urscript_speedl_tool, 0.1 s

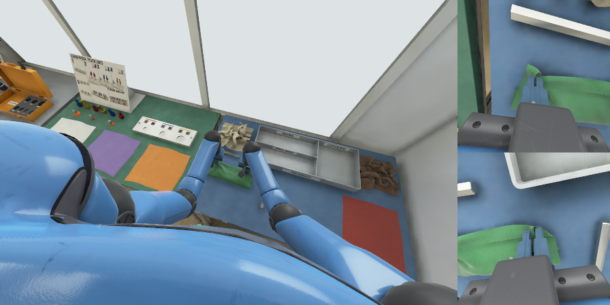R 99 863 395, 0 100 0, 95 0 -32, 7. L -72 862 454, 0 100 0, 95 0 -32, 2. Base. Camera 896, 0 86 51, 100 0 0

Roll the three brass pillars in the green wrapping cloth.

speedl(in_tool([0.000, 0.000, 0.000, 0.00, 0.00, 0.00]), a=5) # right
rq_move(237) # right
speedl(in_tool([0.000, 0.000, 0.000, 0.00, 0.00, 0.00]), a=5) # left
rq_move(255) # left
set_base([0.000, 0.000, 0.00])
